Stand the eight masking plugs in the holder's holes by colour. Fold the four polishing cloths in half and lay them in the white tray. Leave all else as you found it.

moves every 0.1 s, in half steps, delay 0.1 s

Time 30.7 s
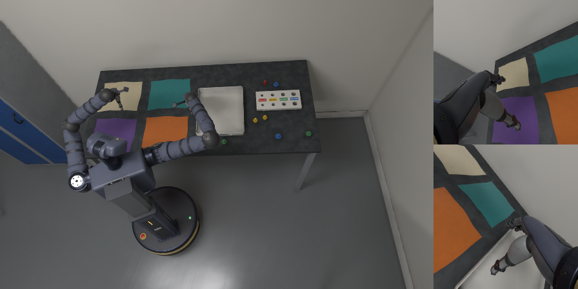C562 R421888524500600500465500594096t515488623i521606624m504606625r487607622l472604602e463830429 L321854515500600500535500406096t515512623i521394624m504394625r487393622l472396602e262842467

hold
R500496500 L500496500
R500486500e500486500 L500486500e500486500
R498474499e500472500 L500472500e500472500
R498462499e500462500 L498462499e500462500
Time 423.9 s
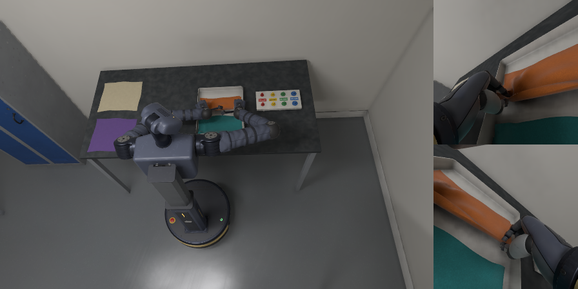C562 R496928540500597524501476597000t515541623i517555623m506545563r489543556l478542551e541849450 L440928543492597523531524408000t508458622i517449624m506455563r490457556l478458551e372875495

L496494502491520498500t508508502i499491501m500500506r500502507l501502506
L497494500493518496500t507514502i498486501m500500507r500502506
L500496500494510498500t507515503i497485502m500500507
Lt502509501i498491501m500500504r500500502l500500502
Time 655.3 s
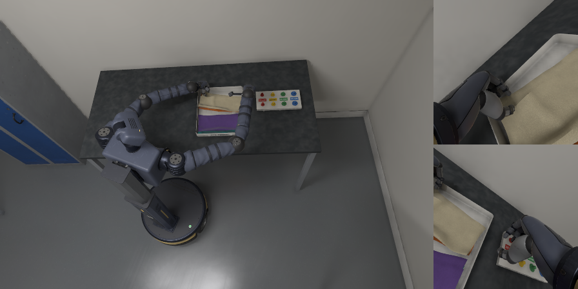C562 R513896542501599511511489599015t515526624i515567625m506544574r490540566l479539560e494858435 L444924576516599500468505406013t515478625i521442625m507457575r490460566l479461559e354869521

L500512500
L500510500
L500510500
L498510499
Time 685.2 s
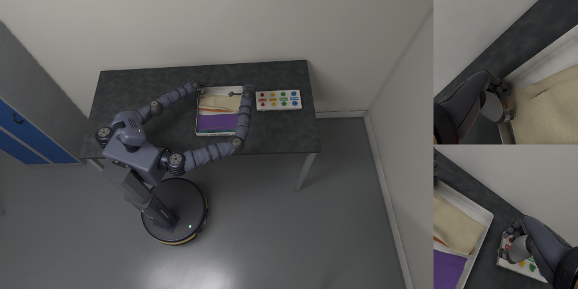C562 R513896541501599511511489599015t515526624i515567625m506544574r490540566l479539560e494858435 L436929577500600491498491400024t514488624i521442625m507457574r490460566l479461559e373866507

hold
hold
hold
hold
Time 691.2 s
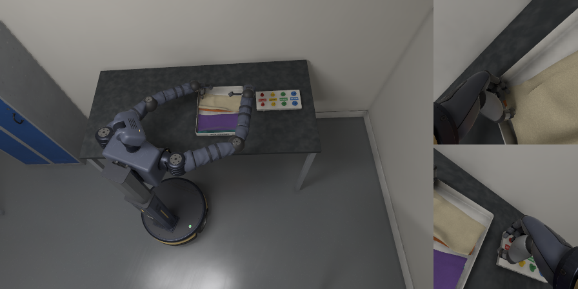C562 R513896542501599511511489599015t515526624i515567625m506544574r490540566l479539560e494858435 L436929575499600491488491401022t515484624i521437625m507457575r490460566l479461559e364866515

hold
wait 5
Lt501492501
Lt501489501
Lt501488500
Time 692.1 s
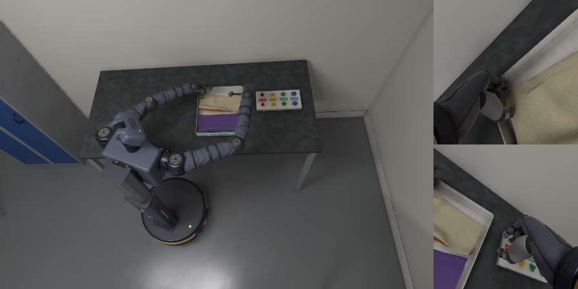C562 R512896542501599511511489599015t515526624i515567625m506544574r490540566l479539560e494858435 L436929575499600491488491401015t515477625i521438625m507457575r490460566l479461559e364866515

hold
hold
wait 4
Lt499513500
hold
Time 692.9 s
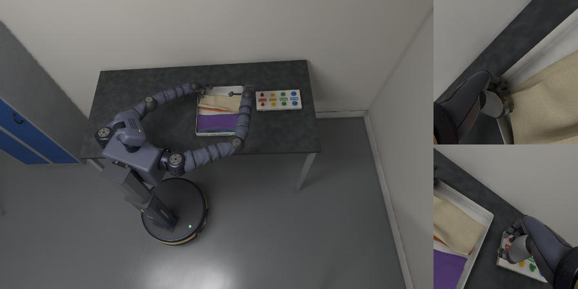C562 R513896541501599511511489599015t515526624i515567625m506544574r490540566l479539560e494858435 L436929575499600491488491401012t515474624i521437625m507457575r490460566l479461559e364866515

hold
hold
hold
hold
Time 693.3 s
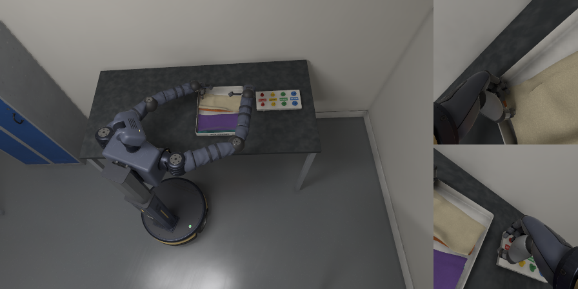C562 R513896542501599511511489599015t515526624i515567625m506544574r490540566l479539560e494858435 L436929575499600491488491401023t515485624i521438625m507457575r490460566l479461559e364866515

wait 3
L498498499
L498496499
L500490500
L500486500
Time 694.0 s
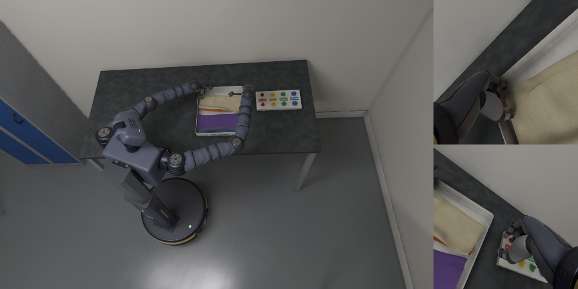C562 R513896542501599511511489599015t515526624i515567625m506544574r490540566l479539560e494858435 L436928575499600491488491401023t515485624i521437625m507457575r490460566l479461559e364866515

L500486500
L498488499
L498490499
L497492497503498500500
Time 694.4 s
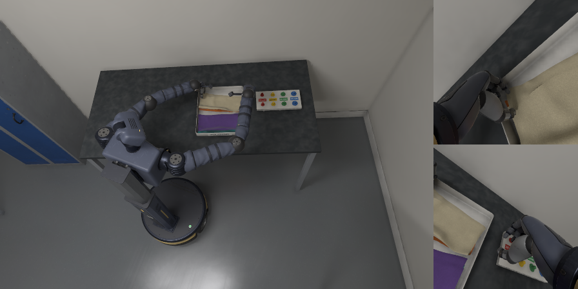C562 R513896542501599511511489599015t515526624i515567625m506544574r490540566l479539560e494858435 L436926575499600491488491401024t515485624i521437625m507457575r490460566l479461559e363864516

L499492489506496499500
L500492482506496499500
L498494475506496499500
L499494470506496499500
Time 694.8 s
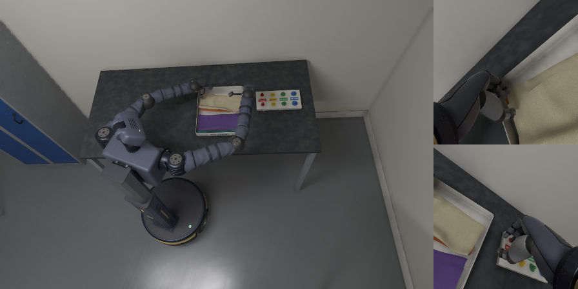C562 R513896542501599511511489599015t515526624i515567625m506544574r490540566l479539560e494858435 L436924572500600495490495401024t515485624i521437625m507457575r490460566l479461559e359863519

L498496475506496499500
L498498480
hold
L500500497500498500500
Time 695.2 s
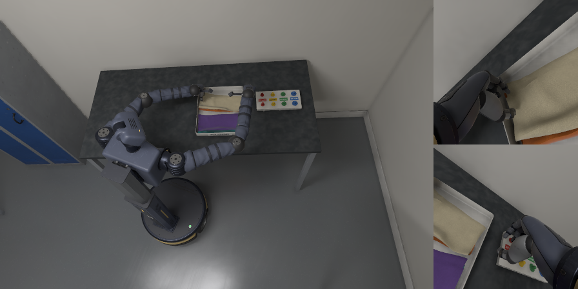C562 R513896542501599511511489599015t515526624i515567625m506544574r490540566l479539560e494858435 L436924568500600498492498400024t515485624i521437625m507457575r490460566l479461559e356863521

hold
hold
Lt499502500i500504500
hold
Li500504500
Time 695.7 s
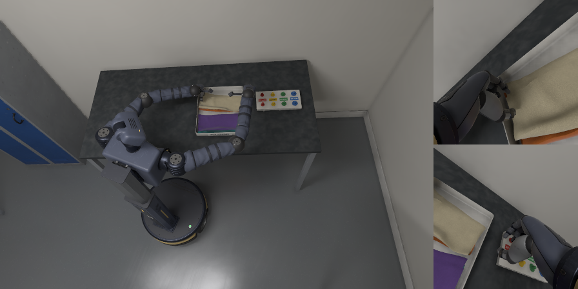C562 R513896542501599511511489599015t515526624i515567625m506544574r490540566l479539560e494858435 L436924568500600498493498400023t514487624i521440625m507457575r490460566l479461559e356863521

Lt500501500
hold
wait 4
L498504499
L500508497
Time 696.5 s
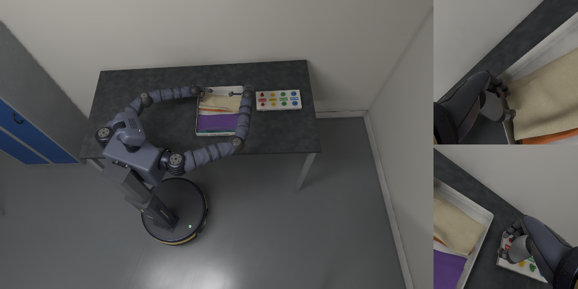C562 R513896542501599511511489599015t515526624i515567625m506544574r490540566l479539560e494858435 L436924567500600498493498400023t514488624i521441625m507457575r490460566l479461559e356863521

L500512497
L501514496
L500512497e500520497
L498510499e497520497
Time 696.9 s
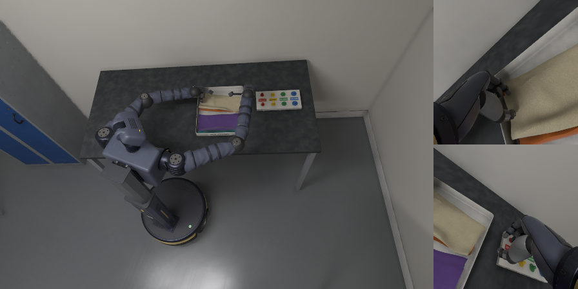C562 R513896542501599511511489599015t515526624i515567625m506544574r490540566l479539560e494858435 L436927567500600498493498400023t514488624i521441625m507457575r490460566l479461559e357866520

L498510499e497512497
L500506500
L500506500
L500506500
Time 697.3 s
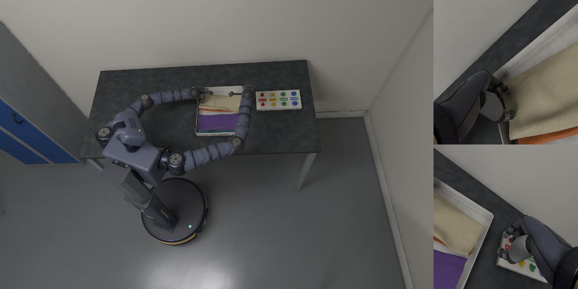C562 R513896542501599511511489599015t515526624i515567625m506544574r490540566l479539560e494858435 L436929567500600498493498400023t514488624i521442625m507457575r490460566l479461559e356868520

hold
hold
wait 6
L500502500497500500500
hold
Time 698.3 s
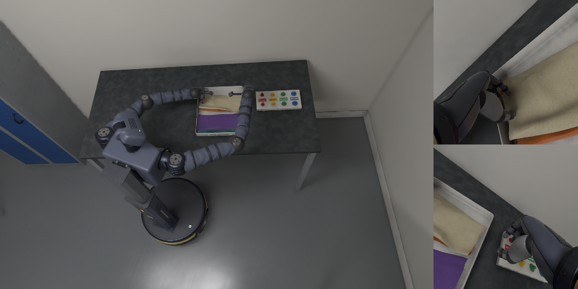C562 R513896542501599511511489599015t515526624i515567625m506544574r490540566l479539560e494858435 L436929567500600497493497400023t514488624i521442625m507457575r490460566l479461559e357868520

L500502500494500501500
hold
L500504500
hold
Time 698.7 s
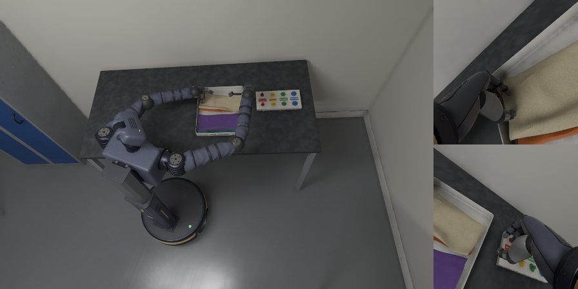C562 R513896542501599511511489599015t515526624i515567625m506544574r490540566l479539560e494858435 L436929567500600495493495400023t514488624i521442625m507457575r490460566l479461559e357868519

hold
Lt502488500
Lt502486500
hold
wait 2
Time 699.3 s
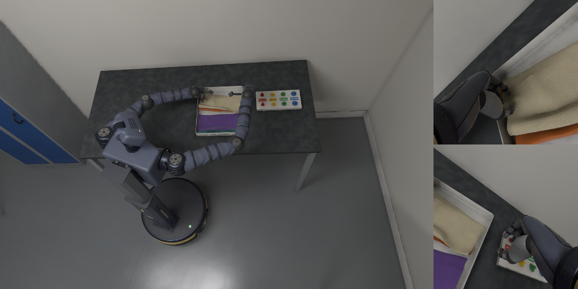C562 R513896542501599511511489599015t515526624i515567625m506544574r490540566l479539560e494858435 L436929567500600495493495400011t516475625i521442625m507457575r490460566l479461559e357868519

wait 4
Lt500491500
hold
Lt500491500
Lt501492500
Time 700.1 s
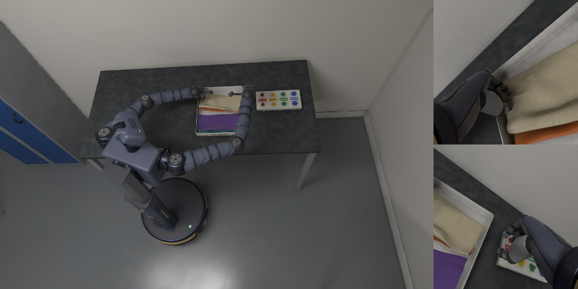C562 R513896542501599511511489599015t515526624i515567625m506544574r490540566l479539560e494858435 L436929567500600495493495400003t516467625i521442625m507457575r490460566l479461559e357868519

hold
hold
hold
hold
hold
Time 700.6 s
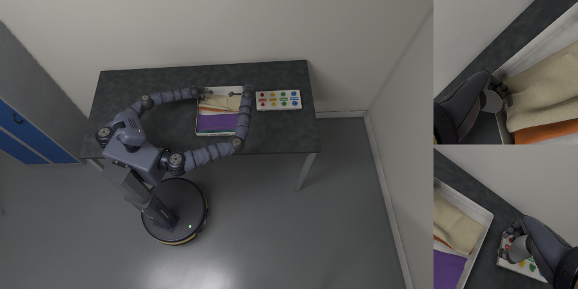C562 R513896541501599511511489599015t515526624i515567625m506544574r490540566l479539560e494858435 L436929567500600495493495400000t516463625i521442625m507457575r490460566l479461559e357868519

L500504500503500500500
L498504499506500499500
L498504499507500501500
L500504500507500501500
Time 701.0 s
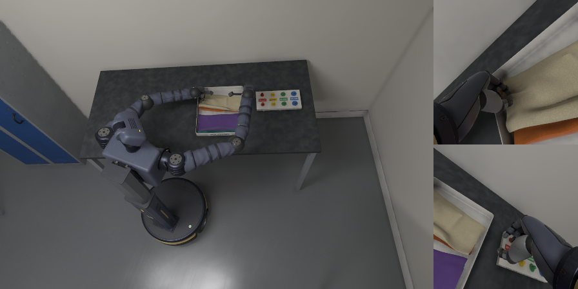C562 R512896541501599511511489599015t515526624i515567625m506544574r490540566l479539560e494858435 L436929567500600499493499400000t516462625i521441625m507457575r490460566l479461559e357868520

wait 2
L499504502
hold
Li500496500
Li499496500
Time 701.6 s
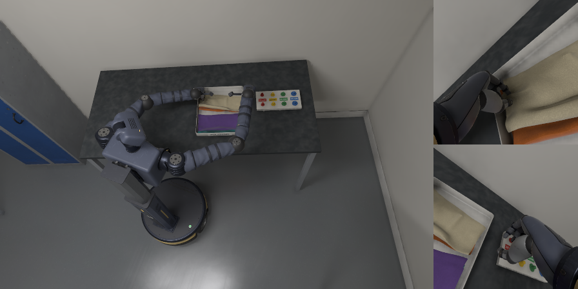C562 R513896541501599511511489599015t515526624i515567625m506544574r490540566l479539560e494858435 L436929566500600500493500400000t516462625i521440625m507457575r490460566l479461559e356868520

Li499496500
Li499495500
Li500495500
Li500494501
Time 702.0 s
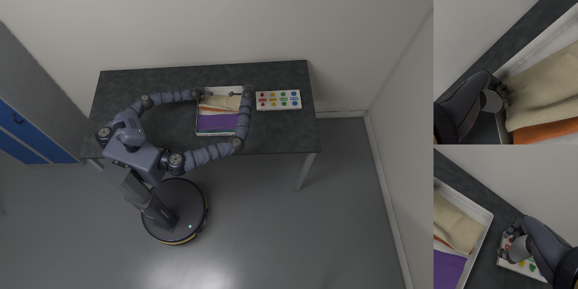C562 R513896541501599511511489599015t515526624i515567625m506544574r490540566l479539560e494858435 L436929566500600500493500400000t516462625i520436625m507457575r490460566l479461559e356868520

Li500493501
Li500493501
Li500494500
Li500494500
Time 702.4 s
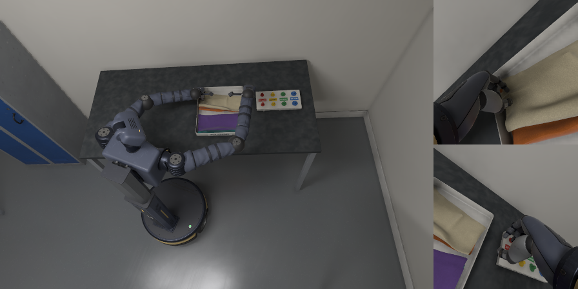C562 R513896541501599511511489599015t515526624i515567625m506544574r490540566l479539560e494858435 L436929566500600500493500400003t516461625i520430626m507457575r490460566l479461559e356868520

Li500493500
Li501492500
Li501492500
Li501493500
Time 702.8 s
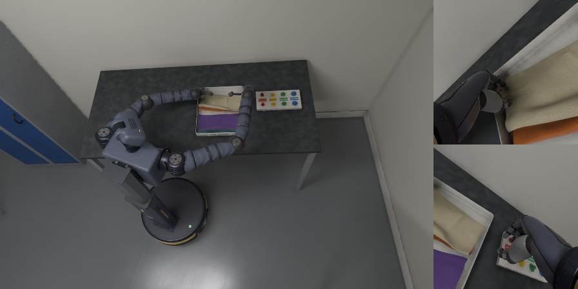C562 R513896541501599511511489599015t515526624i515567625m506544574r490540566l479539560e494858435 L436929566500600500493500400007t516461625i521421625m507457575r490460566l479461559e356868520

hold
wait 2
Li500501500
Li500508500
hold
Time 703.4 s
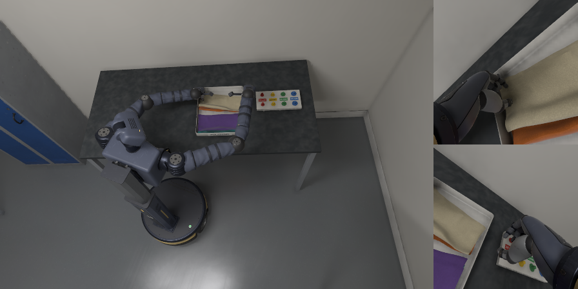C562 R513896541501599511511489599015t515526624i515567625m506544574r490540566l479539560e494858435 L436929566500600500493500400008t516461625i521419625m507457575r490460566l479461559e356868520

Li500507500
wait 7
L499502502
L499500502
hold
L499496502
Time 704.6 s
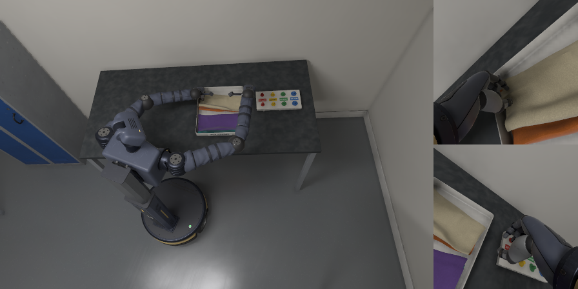C562 R513896542501599511511489599015t515526624i515567625m506544574r490540566l479539560e494858435 L436929566500600500493500400005t517461625i521426625m507457575r490460566l479461559e356868520

L499494502
L500492500
L500492500
L500490500
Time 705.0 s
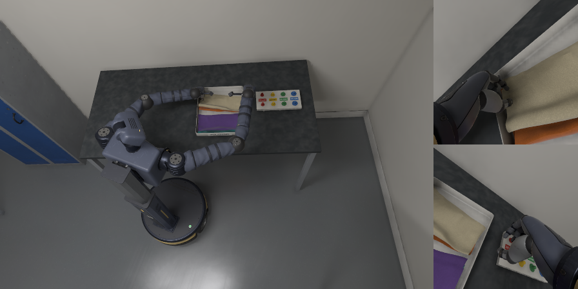C562 R513896542501599511511489599015t515526624i515567625m506544574r490540566l479539560e494858435 L436927567500600500493500400005t517461625i521426625m507457575r490460566l479461559e356867520

L500488500
L500486500
L500484500
L500486500
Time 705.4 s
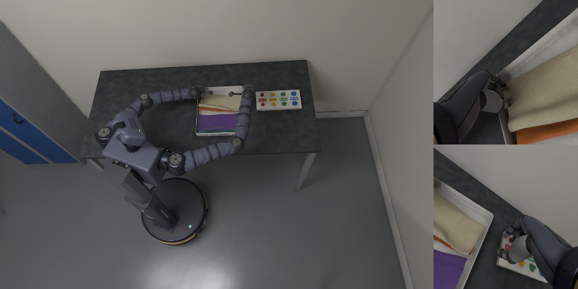C562 R513896542501599511511489599015t515526624i515567625m506544574r490540566l479539560e494858435 L436925567500600500493500400005t517461625i521426625m507457575r490460566l479461559e356866521

L500490500
hold
hold
hold
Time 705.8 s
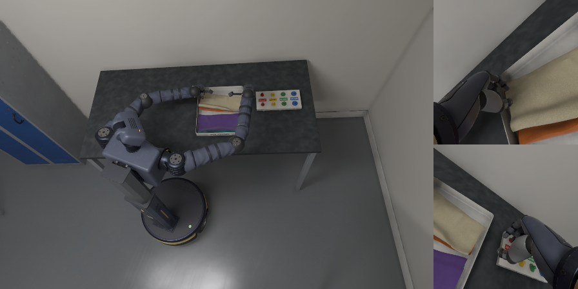C562 R513896542501599511511489599015t515526624i515567625m506544574r490540566l479539560e494858435 L436923567500600500493500400005t517461625i521426625m507457575r490460566l479461559e356865521

L498500499
hold
hold
L500500500
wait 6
Lt500506499i500504501
Lt500508500i501504501
Lt500510500i501504501
Lt499513500i500504500
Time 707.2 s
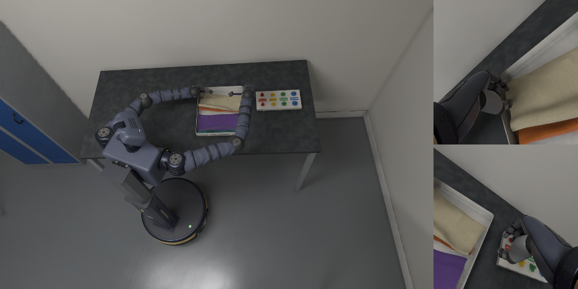C562 R513896542501599511511489599015t515526624i515567625m506544574r490540566l479539560e494858435 L436923567500600500493500400009t517467624i522429626m507457575r490460566l479461559e356865521

Lt498513500i499505500
Lt498514500i500506500
Li500506500
Lt499506500i500507499
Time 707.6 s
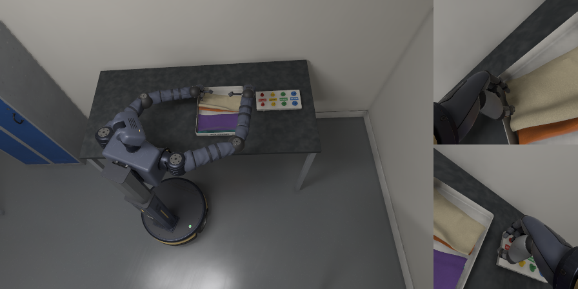C562 R513896542501599511511489599015t515526624i515567625m506544574r490540566l479539560e494858435 L436923567500600500493500400021t515483625i522435627m507457575r490460566l479461559e356865521

hold
hold
L499502504
L500506510497500500500
